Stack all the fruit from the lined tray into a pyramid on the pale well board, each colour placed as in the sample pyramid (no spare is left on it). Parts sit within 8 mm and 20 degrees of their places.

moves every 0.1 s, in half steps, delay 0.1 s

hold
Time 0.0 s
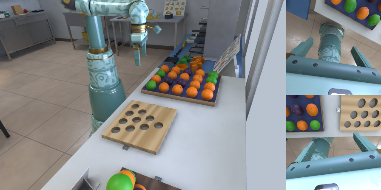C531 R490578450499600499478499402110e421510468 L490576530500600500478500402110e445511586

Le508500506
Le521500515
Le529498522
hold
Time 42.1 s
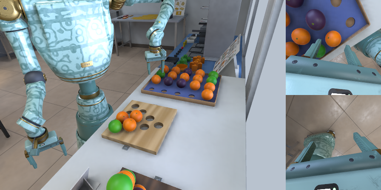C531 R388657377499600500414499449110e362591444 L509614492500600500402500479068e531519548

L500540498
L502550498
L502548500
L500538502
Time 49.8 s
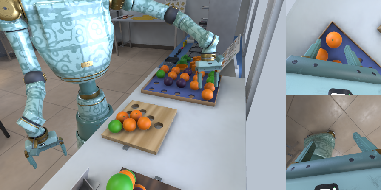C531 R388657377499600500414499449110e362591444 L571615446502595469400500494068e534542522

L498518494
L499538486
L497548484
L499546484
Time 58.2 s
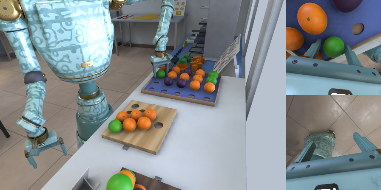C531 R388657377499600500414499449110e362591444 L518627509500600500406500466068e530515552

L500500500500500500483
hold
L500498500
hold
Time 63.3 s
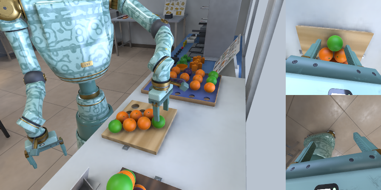C531 R388657377499600500414499449110e362591444 L511613396500600499446500416068e516547468

L563468584502516500500
L563480588502516502500
L563486590502516502500
L563494592502516500500
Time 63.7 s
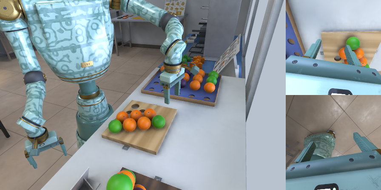C531 R388657377499600500414499449110e362591444 L524605412500600499437500423068e528543484

L563498592502516500500
L561502592500516500500
L561506592500516500500
L561510592502516500500
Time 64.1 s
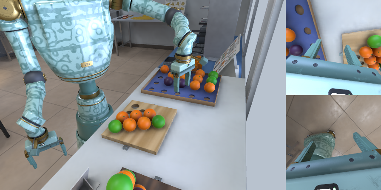C531 R388657377499600500414499449110e362591444 L537604431500600499428500431068e534540503

L559512590502516502500
L559516590500514502500
L559520590500514500500
L555524583500516498500
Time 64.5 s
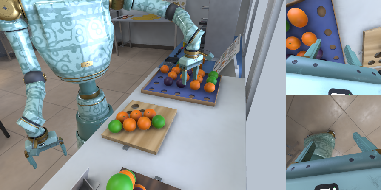C531 R388657377499600500414499449110e362591444 L550607450500600500420499439068e536536520

L548526569500516500500
L535524552502512500500
L524522535502508500500
L515514521500506500500
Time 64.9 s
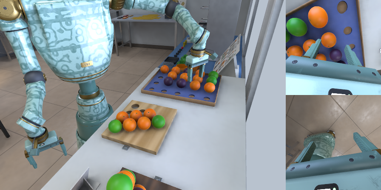C531 R388657377499600500414499449110e362591444 L560613465500600500414500448068e535534529

L505506510
hold
hold
hold
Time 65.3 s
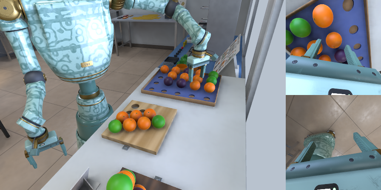C531 R388657377499600500414499449110e362591444 L562615468500600500413500451068e535534530

hold
hold
L498500498
hold
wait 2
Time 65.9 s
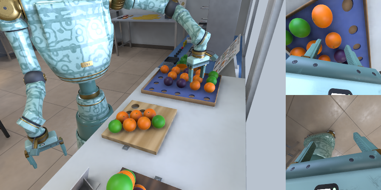C531 R388657377499600500414499449110e362591444 L562615468500600500413500451068e535534530

L498518502
L498538502
L498550502
L498548502
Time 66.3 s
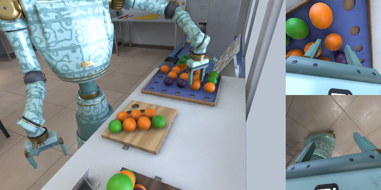C531 R388657377499600500414499449110e362591444 L562620468500600500413500450068e535536529

L498536502
L498522502
L500508500
hold
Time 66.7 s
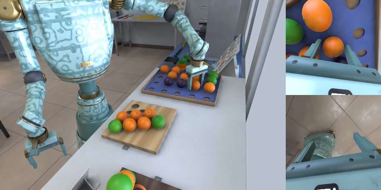C531 R388657377499600500414499449110e362591444 L561627468500600500413500450068e534540527

hold
L500498500500500498483
hold
L500500500500500500500
hold
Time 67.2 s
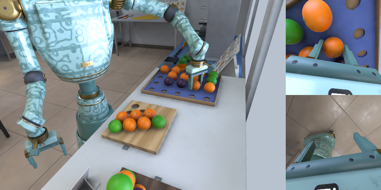C531 R388657377499600500414499449110e362591444 L561627468501600500413500450055e534540527

hold
hold
L492480498500502500500
L484462491500504500500
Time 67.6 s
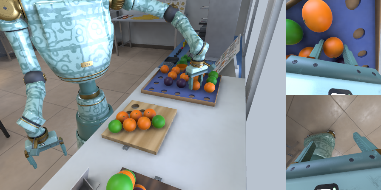C531 R388657377499600500414499449110e362591444 L561627468500600500413500451054e534540527

L471448482500506500500
L452444469500508500500
L432446458500510500500
L417454449500512500500e507490480
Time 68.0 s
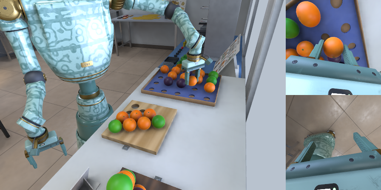C531 R388657377499600500414499449110e362591444 L554616463501600500411500455054e535536528

L409466443500512502500e504506468
L407476440500512502500e500518458
L403486440500512502500e499522448
L403494440500510500500e496526440
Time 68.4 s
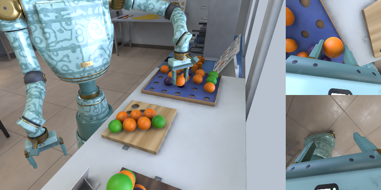C531 R388657377499600500414499449110e362591444 L535610451500600500407500463054e535537523

L403500438500510500500
L405506438500512500500
L405512438500512502500
L407518438500512502500
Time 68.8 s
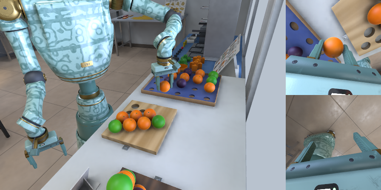C531 R388657377499600500414499449110e362591444 L514610438500600500404500471054e534543509

L409526439500512500500
L415534441498512500500
L427540450498512500500
L444542461500510500500
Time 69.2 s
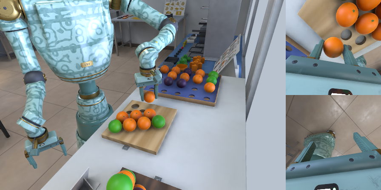C531 R388657377499600500414499449110e362591444 L496617425500600500402500479054e527551492

L464540472500508500500
L479534479
L491526489498502502500
L496516496
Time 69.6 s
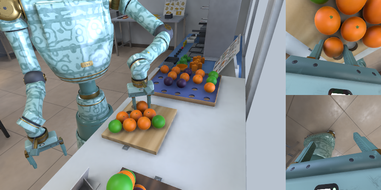C531 R388657377499600500414499449110e362591444 L489625419500600500401500484054e519557484

L500506500
hold
L500500500
hold
L500500500500500498515
hold
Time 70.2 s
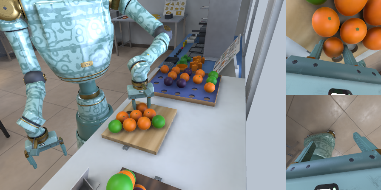C531 R388657377499600500414499449110e362591444 L489626419500600500401500484054e518558484

hold
hold
hold
hold
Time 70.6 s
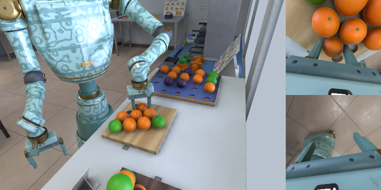C531 R388657377499600500414499449110e362591444 L489626419500600500401500484069e518558484

L500496502
L500478506
L501458510498498500500
L511438519496498500500
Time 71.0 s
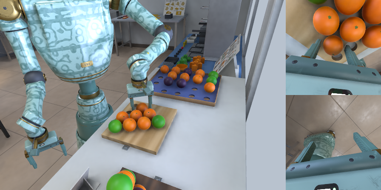C531 R388657377499600500414499449110e362591444 L489623419500600500401500484069e519557484

L524428527496498500500
L552432539496496500500
L577446549496494500500
L593462554496496500500
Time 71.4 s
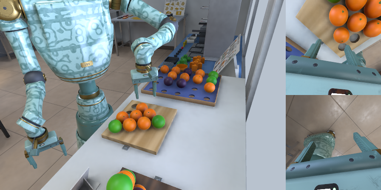C531 R388657377499600500414499449110e362591444 L499609427501600495402500481069e529548495

L601474552494496498500
L601484552494496498500
L603490552496496498500
L605496550496496498500
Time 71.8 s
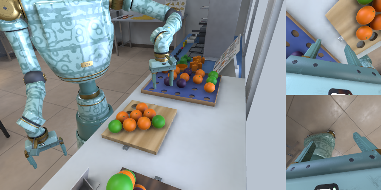C531 R388657377499600500414499449110e362591444 L518605437502600492402500479069e534542509

L605500550494494500500
L605504550494494500500
L605506548494496498500
L605510546494496498500
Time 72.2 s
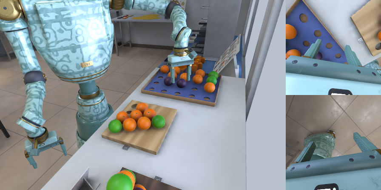C531 R388657377499600500414499449110e362591444 L540605448503599488403500475069e536535524

L605514546494496498500
L603518546494496498500
L602522544494496498500
L590524537494496498500
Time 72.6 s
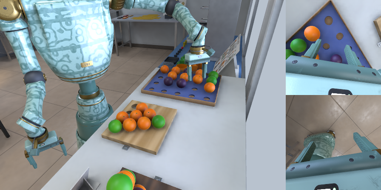C531 R388657377499600500414499449110e362591444 L562608457504599484404500473069e536532530

L574524530496496498500
L551522519496496498500
L533518512
L516512505
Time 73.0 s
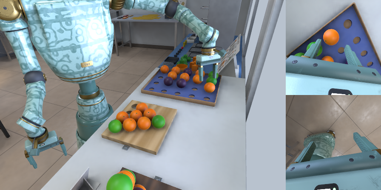C531 R388657377499600500414499449110e362591444 L576613463505598480405499470069e535534530

L504504502500500498500
hold
hold
L500518496
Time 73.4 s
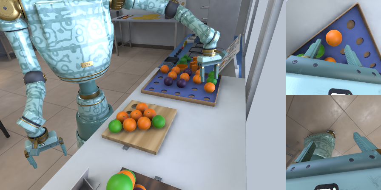C531 R388657377499600500414499449110e362591444 L578614463506598480405500470069e535535529

L502538492
L501550490
L503548490
L502534494
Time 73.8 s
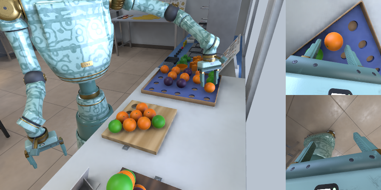C531 R388657377499600500414499449110e362591444 L578622462506598480405500470069e534539526

L500520496
L500508498
hold
hold
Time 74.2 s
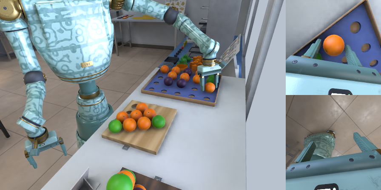C531 R388657377499600500414499449110e362591444 L579626461506598480405500470069e534542523

L500500500500500500483
hold
hold
L498498500
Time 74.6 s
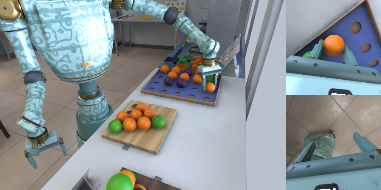C531 R388657377499600500414499449110e362591444 L579627461506598480405500470054e533542522

L498498500500500500497
hold
hold
L492482498500498500500
L482464495
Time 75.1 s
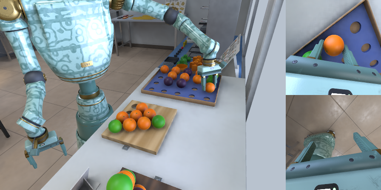C531 R388657377499600500414499449110e362591444 L578627461506598481405500470053e533542522

L464448492502496500500
L445444485504494502500
L425444478504492502500
L411450473504492502500
